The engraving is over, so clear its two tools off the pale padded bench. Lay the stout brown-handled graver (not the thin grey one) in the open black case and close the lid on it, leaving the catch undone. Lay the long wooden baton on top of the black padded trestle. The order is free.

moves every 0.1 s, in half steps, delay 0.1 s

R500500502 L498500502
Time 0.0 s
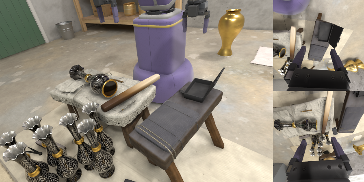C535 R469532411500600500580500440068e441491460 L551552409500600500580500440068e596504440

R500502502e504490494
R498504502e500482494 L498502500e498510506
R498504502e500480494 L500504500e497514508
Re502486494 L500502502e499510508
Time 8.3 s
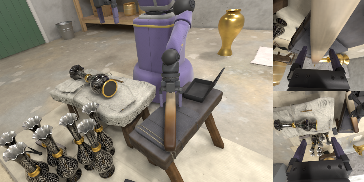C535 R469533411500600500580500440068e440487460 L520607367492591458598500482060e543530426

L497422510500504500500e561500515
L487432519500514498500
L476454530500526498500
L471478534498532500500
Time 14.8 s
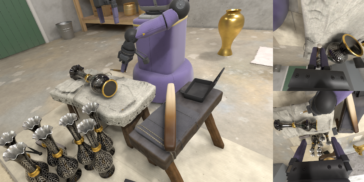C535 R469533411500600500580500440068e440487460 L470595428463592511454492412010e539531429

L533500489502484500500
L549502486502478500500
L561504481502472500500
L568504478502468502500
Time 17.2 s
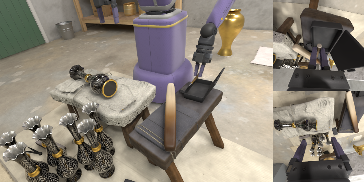C535 R469533411500600500580500440068e440487460 L556599401476593471577500436010e592510440

hold
hold
hold
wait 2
L498496504
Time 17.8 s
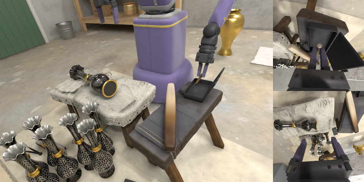C535 R469533411500600500580500440068e440487460 L559599401477593470580500440010e592510440

hold
L498498504
hold
hold
L502518500
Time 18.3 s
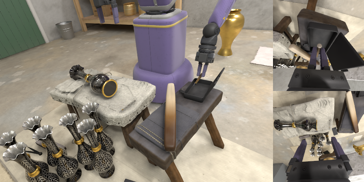C535 R469533411500600500580500440068e440487460 L559599401477593470580500440010e593510440

L504538500500498498500
L504546500
L502546502
L500536502
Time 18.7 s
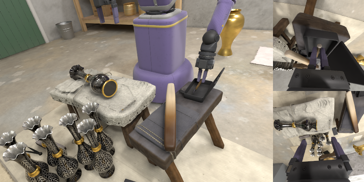C535 R469533411500600500580500440068e440487460 L560607401478593470581500441010e589515439

L498524502
L498510502
hold
hold
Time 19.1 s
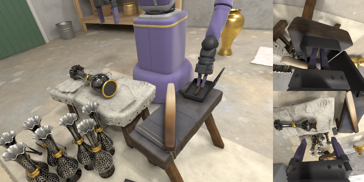C535 R469533411500600500580500440068e440487460 L560612400478593470580500441010e584519438

L498498504
L498498504500500500520
hold
hold
hold
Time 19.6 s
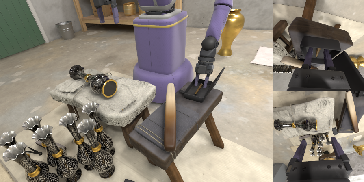C535 R469533411500600500580500440068e440487460 L560612400478593470580500441029e584519438

L498494502
L498476502
L500452502
L504426502504500498500
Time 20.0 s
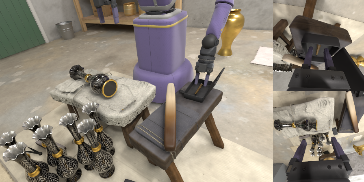C535 R469533411500600500580500440068e440487460 L560609400478593470581500441030e586518439

L506408500508500495500
L510398495511500491500
L515400489513500489500
L528428470519502488500
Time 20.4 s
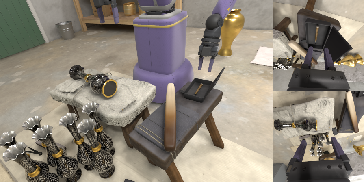C535 R469533411500600500580500440068e440487460 L562588399483596476581499441030e595502435

L544456446521502486500
L556472425517500483500
L556486425515498485500
L547504438515500491500
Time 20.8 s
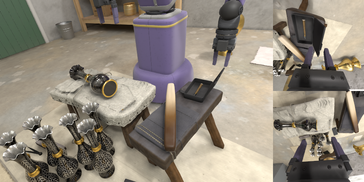C535 R469533411500600500580500440068e440487460 L573580386494599489581498441030e591486420

L543524442515500491500
L525542462511500493500
L499554492506502496500
L481542514
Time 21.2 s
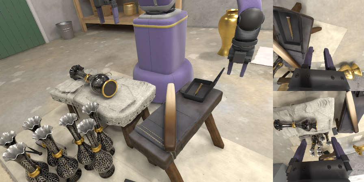C535 R469533411500600500580500440068e440487460 L580587375499600500581501441030e586505422

L466510525
L461490533
L459486535
L455490536
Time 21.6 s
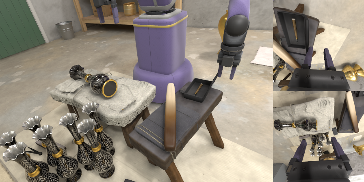C535 R469533411500600500580500440068e440487460 L573589380500600500580500440030e585507423

L451498538
L449510540
L451522540
L455532536
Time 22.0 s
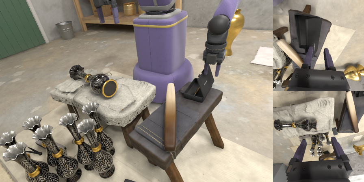C535 R469533411500600500580500440068e440487460 L562590388500600499580499440030e587507425

L458542531
L468546527
L479544518
L487540511
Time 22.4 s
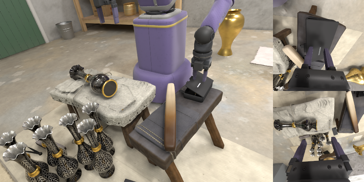C535 R469533411500600500580500440068e440487460 L555600394500600500580500440030e582515428

L491536509
L495526506
hold
L500502502
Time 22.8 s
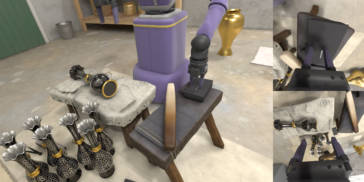C535 R469533411500600500580500440068e440487460 L553606395500600500580499440030e577521429

hold
hold
L500480502500500502538
L502456502
L502436502
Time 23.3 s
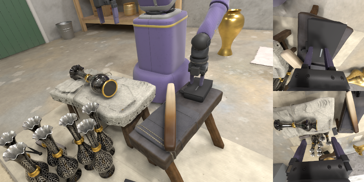C535 R469533411500600500580500440068e440487460 L553605395500600499580500440030e578520429

L502422504
L507416511
L513416517
L516416521
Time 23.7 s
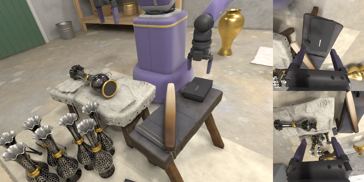C535 R469533411500600500580500440068e440487460 L554589396500600499580500440067e587508427

L516418521
L510434519e474362428
L503454518e450390432
L505472512
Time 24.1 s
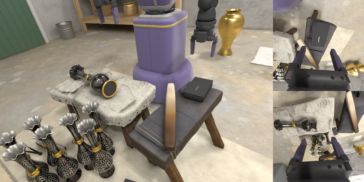C535 R469533411500600500580500440068e440487460 L557572400500600499580500440067e589482416

hold
hold
hold
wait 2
L500498504
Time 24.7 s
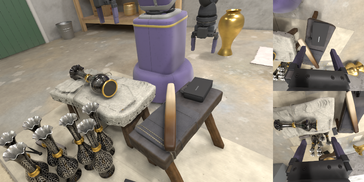C535 R469533411500600500580500440068e440487460 L558569401499600500580500440067e585474412

hold
hold
hold
hold
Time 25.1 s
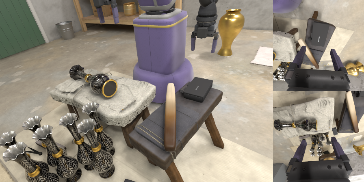C535 R469533411500600500580500440068e440487460 L558569401499600500580500440067e585474412

hold
hold
hold
hold
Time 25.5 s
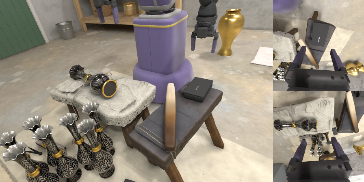C535 R469533411500600500580500440068e440487460 L558569401500600500580500440067e585474412

hold
hold
hold
hold
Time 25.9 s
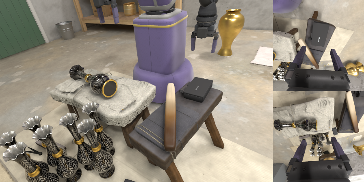C535 R469533411500600500580500440068e440487460 L558569401500600500580500440067e585474412

done
